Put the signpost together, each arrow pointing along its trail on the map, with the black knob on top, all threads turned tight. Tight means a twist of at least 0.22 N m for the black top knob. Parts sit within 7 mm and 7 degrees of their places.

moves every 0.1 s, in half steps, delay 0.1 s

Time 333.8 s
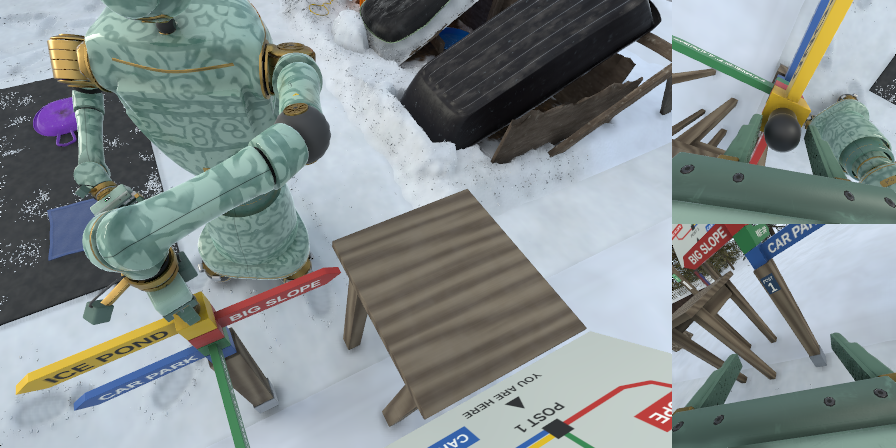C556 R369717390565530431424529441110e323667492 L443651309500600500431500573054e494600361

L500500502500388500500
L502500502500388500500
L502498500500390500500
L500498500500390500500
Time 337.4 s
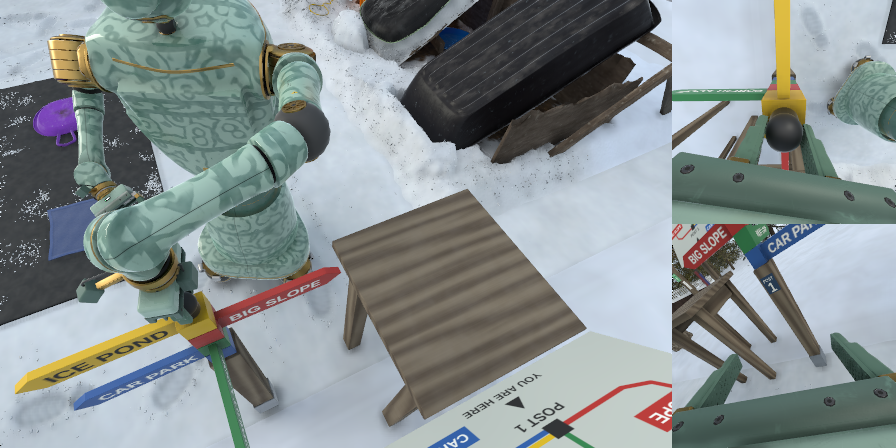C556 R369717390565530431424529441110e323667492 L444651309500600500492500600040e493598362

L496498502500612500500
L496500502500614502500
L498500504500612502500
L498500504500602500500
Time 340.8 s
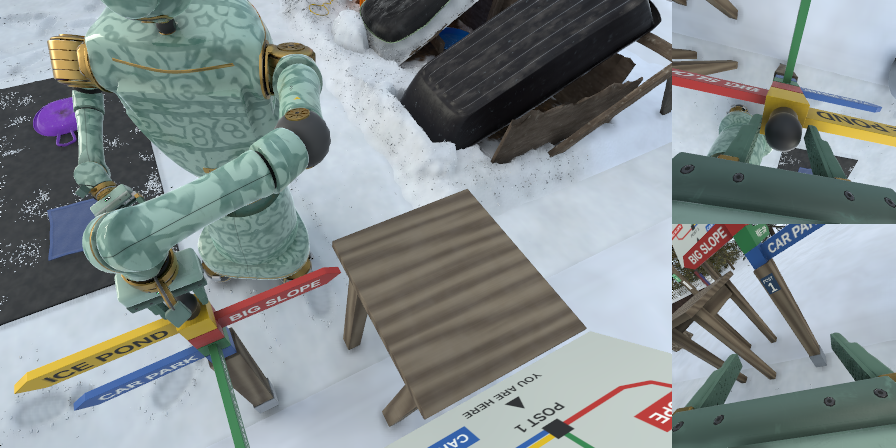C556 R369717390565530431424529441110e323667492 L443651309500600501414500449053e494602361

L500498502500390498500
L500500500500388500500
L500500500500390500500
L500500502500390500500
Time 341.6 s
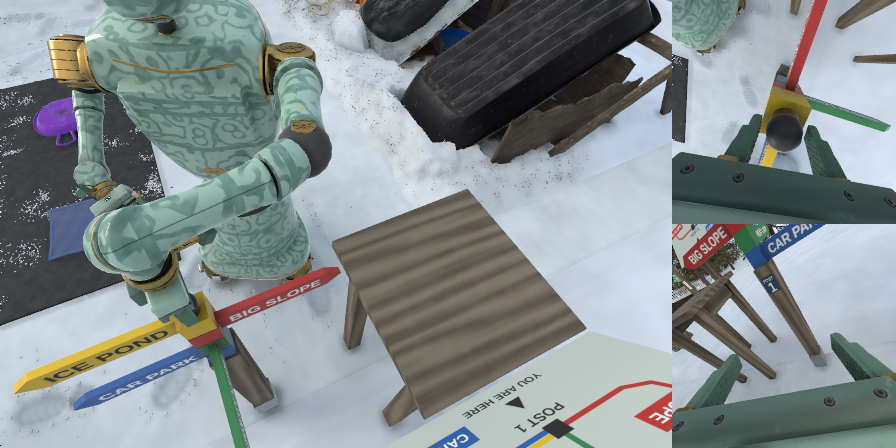C556 R369717390565530431424529441110e323667492 L443651309500600500559500419053e494607360

L500500502500480500500
L498500502500562500500
L498500502500602500500
L500500502500608500494
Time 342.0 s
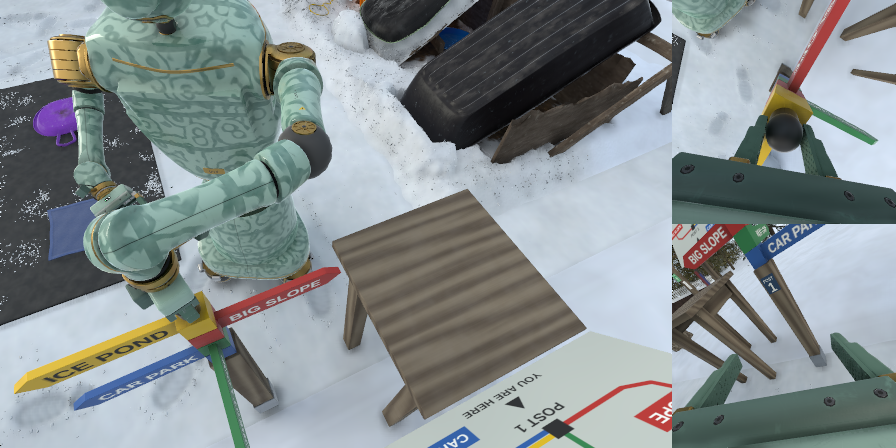C556 R369717390565530431424529441110e323667492 L443651309500600500564500423041e494607360

L500500502500610500500
L500500502500610500500
L500500502500608500500
L500500502500608500500
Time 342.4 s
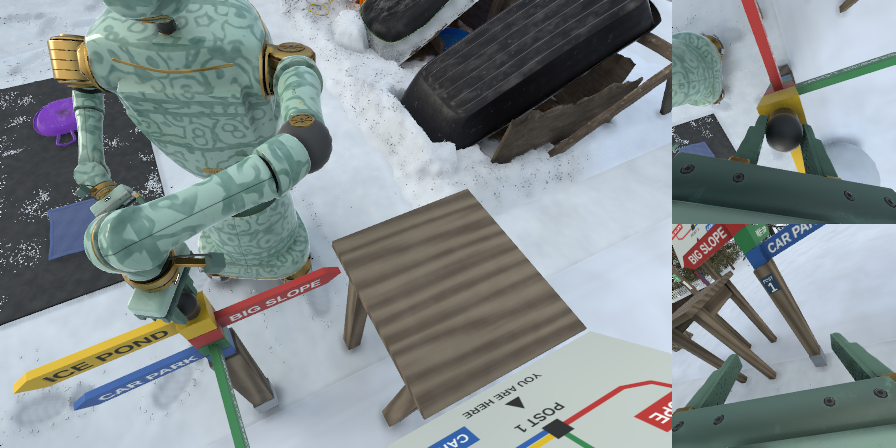C556 R369717390565530431424529441110e323667492 L443652309499600500479500402041e494604360

L500500502500608500500
L500500502500608500500
L498500502500610500500
L498500502500610500500
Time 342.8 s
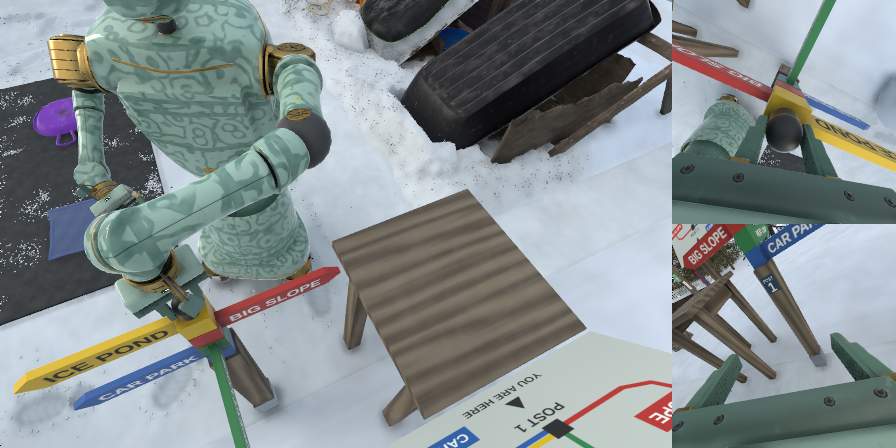C556 R369717390565530431424529441110e323667492 L443652309500600500415500448041e494602361

L498500502500610500500
L500500502498604500500
L500500502498580500500
L498500502500554500500
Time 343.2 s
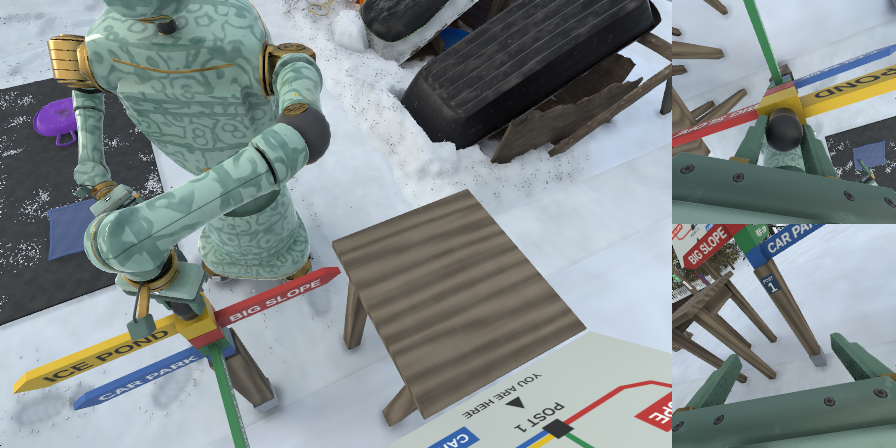C556 R369717390565530431424529441110e323667492 L444652309500600500401500514041e494600361

L500498502500496500500
hold
hold
hold
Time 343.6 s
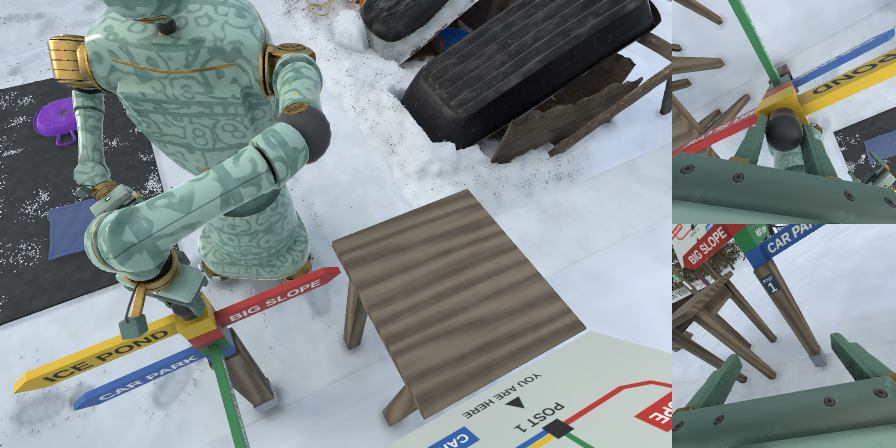C556 R369717390565530431424529441110e323667492 L444652309500600500403500526041e494599361

hold
L500498500500528500500
L500498500500560500500
L500498500500576500500
L500498502500580500500
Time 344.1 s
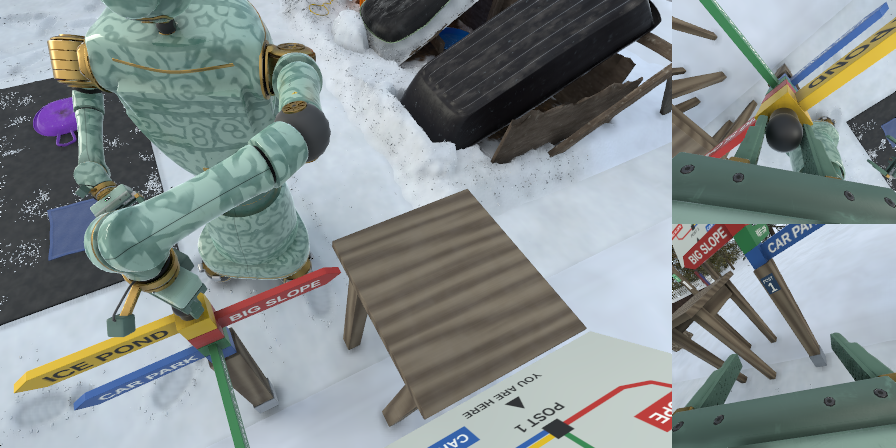C556 R369717390565530431424529441110e323667492 L444652309500600500414500551041e494599361

L500498502500582500500
L500498502500572500500
L500498500498520500500
L498498500498466500500
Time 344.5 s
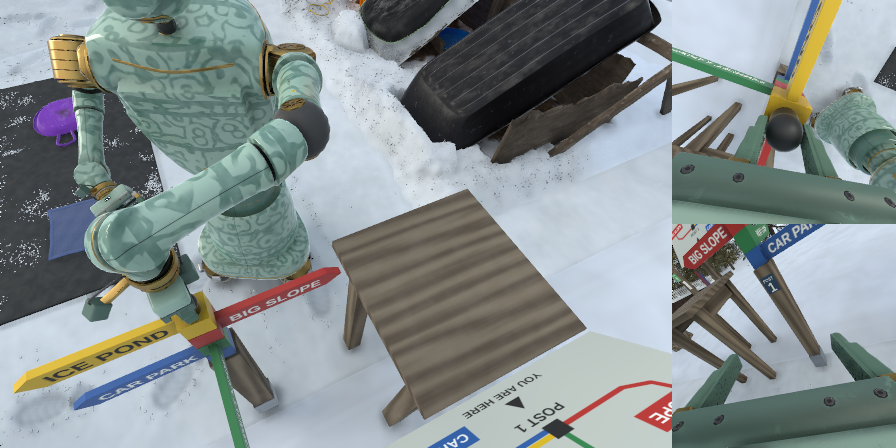C556 R369717390565530431424529441110e323667492 L444652309500600500449500586041e493598362

L500498500500436500500
L500498502500438500500
L500498502500500500500
L500498502500568500500
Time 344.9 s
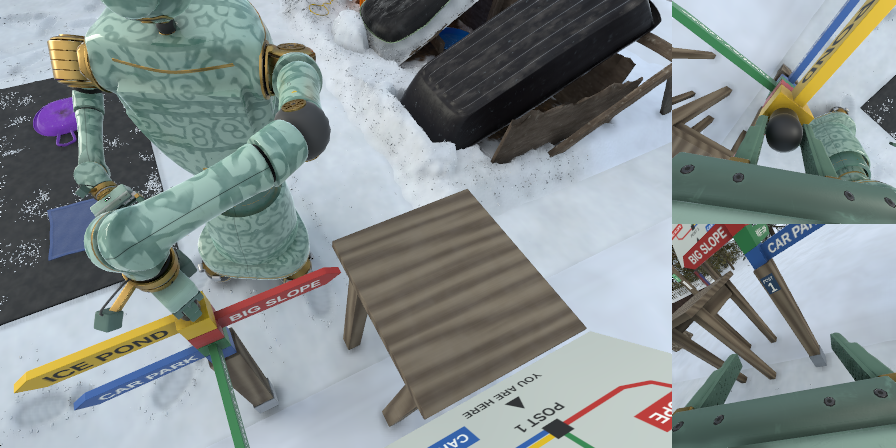C556 R369717390565530431424529441110e323667492 L444652309500600500423500564040e494598362

L500498502500604500500
L500498502500606500500
L500498502500568500500
L498498502500528500500
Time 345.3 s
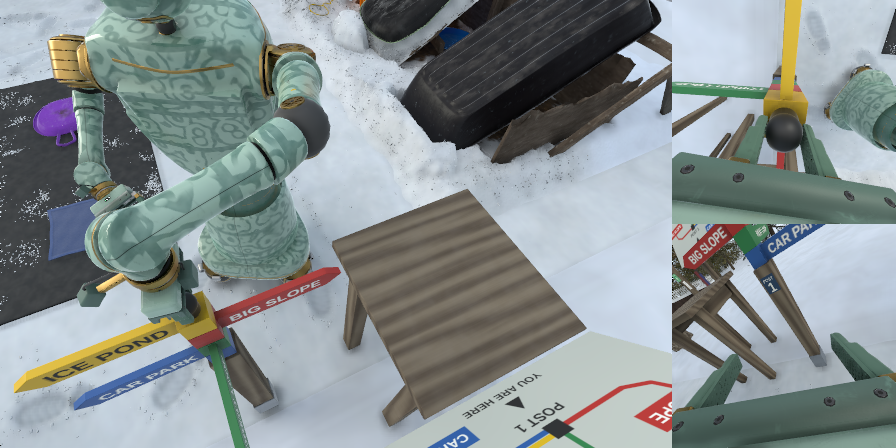C556 R369717390565530431424529441110e323667492 L444652309500600500480500598041e493597362

hold
hold
hold
L500498500500542500500
L498498500500578500500
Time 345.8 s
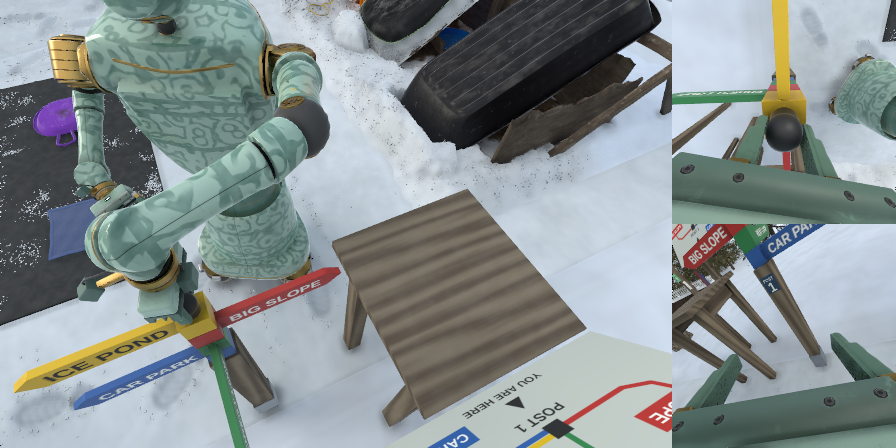C556 R369717390565530431424529441110e323667492 L444652309500600500484500599040e493597362

L498498498500592500500
L500498498500594500500
L500498496500596500500
L500500494498596500492
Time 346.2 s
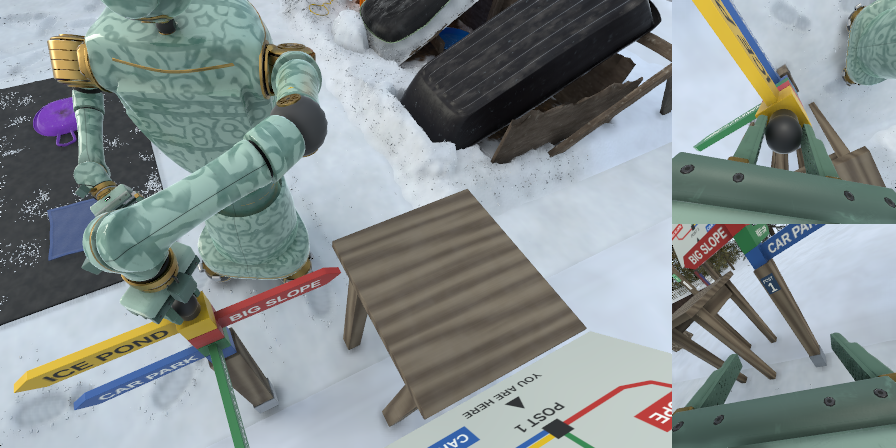C556 R369717390565530430424529441110e323667492 L443652309500600500542500591042e492596362

L500500492498596500500
L500500490498592500500
L498500492498570500500
L496498492498548500500
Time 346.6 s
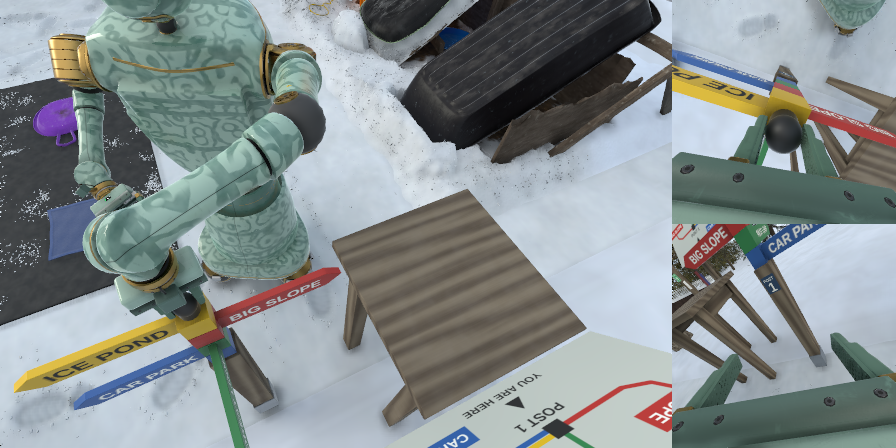C556 R369717390565530431424529441110e323667492 L443652309500600501589500545042e492596362

L496498494498538500504
L496498494498536502500
L494500494498536502500
L494500494498532502500
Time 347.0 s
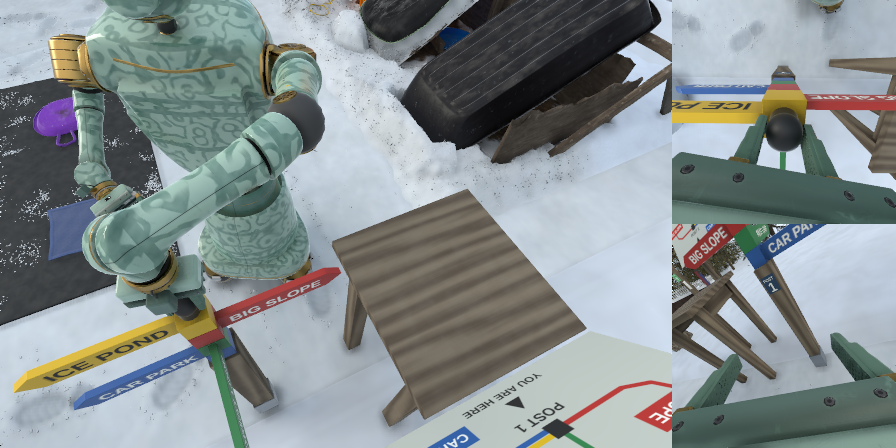C556 R369717390565530431424529441110e323667492 L444652308500600501598500518041e491595362

L494500496498522500500
hold
hold
L498500500500500500500
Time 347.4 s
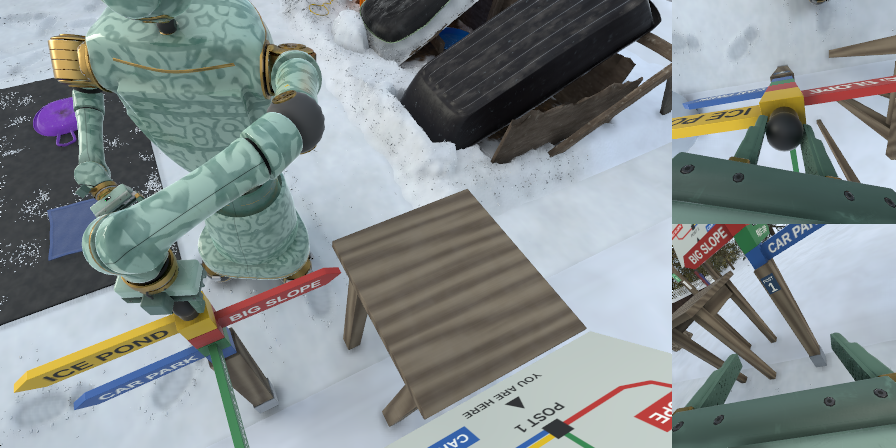C556 R369717390565530431424529441110e323667492 L444652308500600500600500504041e491595362

hold
hold
hold
L500500500
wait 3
L498500500500500500530
hold
hold
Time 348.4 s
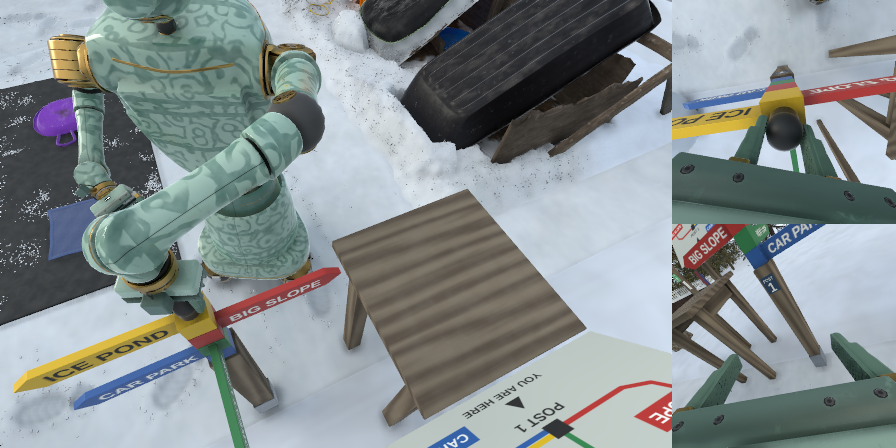C556 R369717390565530431424529441110e323667492 L444652308500600500600500504040e491595362

hold
hold
hold
hold
L500484500498502500500
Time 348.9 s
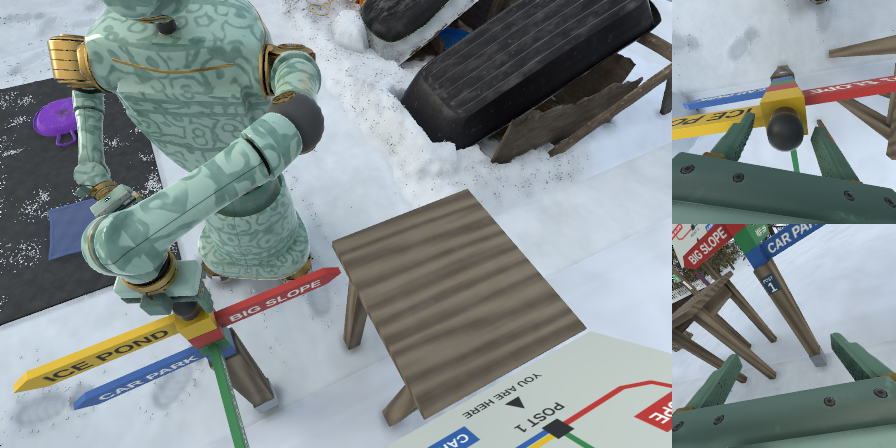C556 R369717390565530431424529441110e323667492 L443652308500600500600500504070e491595362

L496464500498502502500
L496442500496498504500
L500428504490492508500
L511438520485486515500
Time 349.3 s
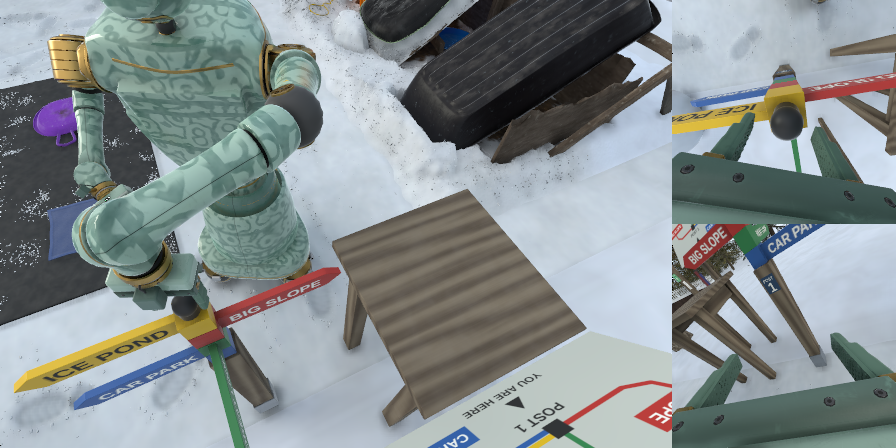C556 R369717390565530431424529441110e323667492 L443645308499600499600501504070e491592364

L524464545481482517500
L534486561479480519500
L537498567477480519500
L535504567479480519500
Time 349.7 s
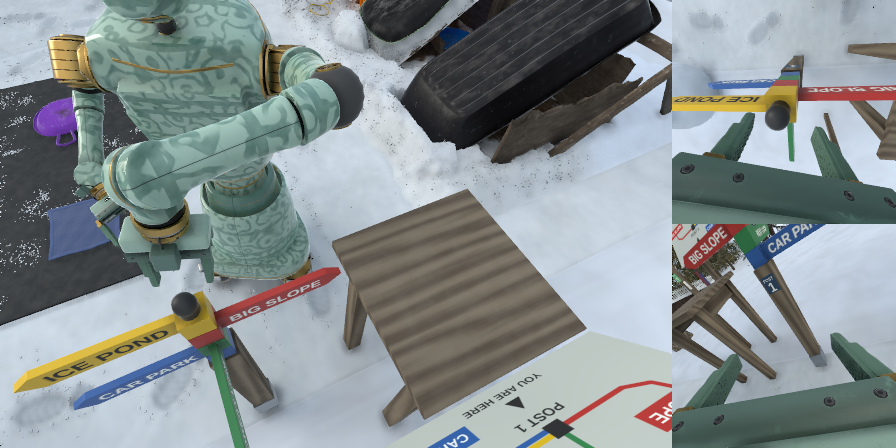C556 R369717390565530431424529441110e323667492 L447636316488598484598514515070e510588370

L535506569479480519500
L535506567479480519500
L537506567481482519500
L532504559483484517500
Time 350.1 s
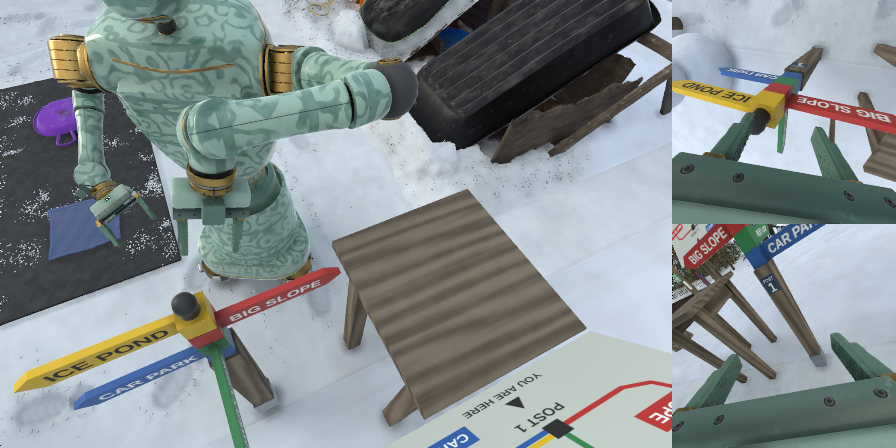C556 R369717390565530431424529441110e323667492 L454637330478591465591531526070e531593381

L528504551485486515500
L522502539488488510500
L515502529492490508500
L509502520494494504500
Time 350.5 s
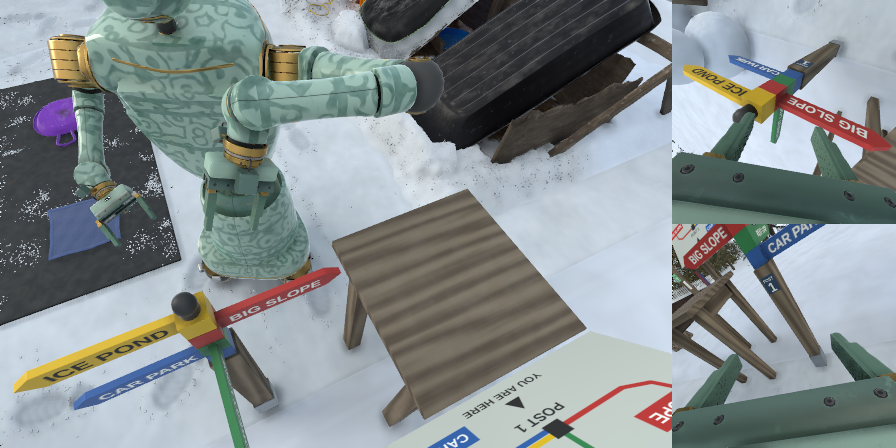C556 R369717390565530431424529441110e323667492 L461637341473583452584545531070e544598392

hold
hold
hold
hold
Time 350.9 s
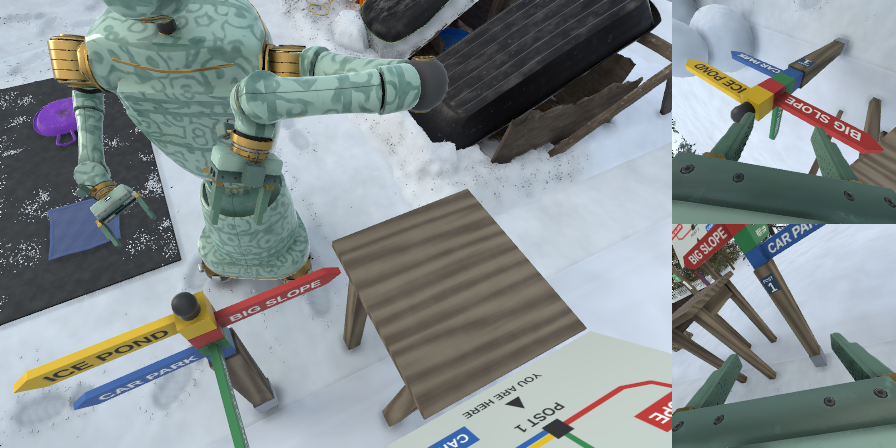C556 R369717390565530431424529441110e323667492 L462638344473581449582547532070e546599394

hold
hold
hold
hold
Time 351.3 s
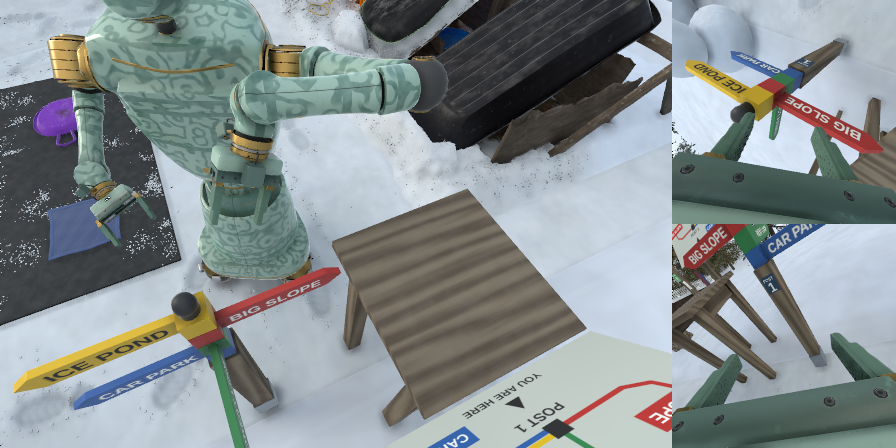C556 R369717390565530431424529441110e323667492 L462638344473582449582547532070e546599394

hold
hold
hold
hold
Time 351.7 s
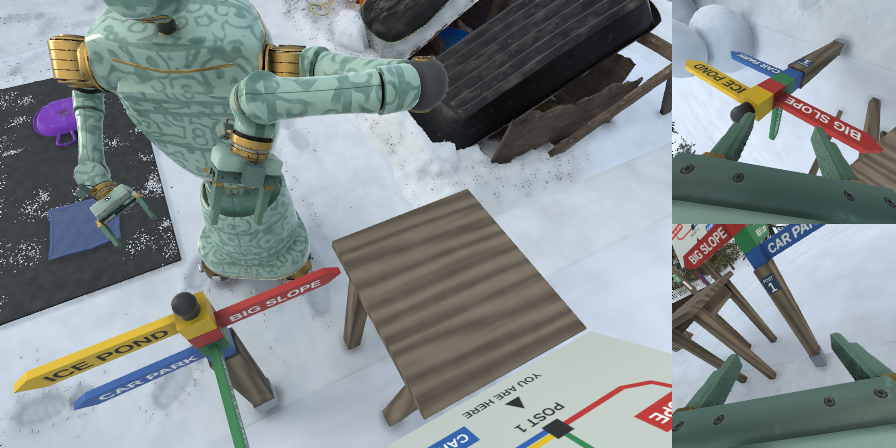C556 R369717390565530431424529441110e323667492 L462638344473582449582547532070e545599394

done
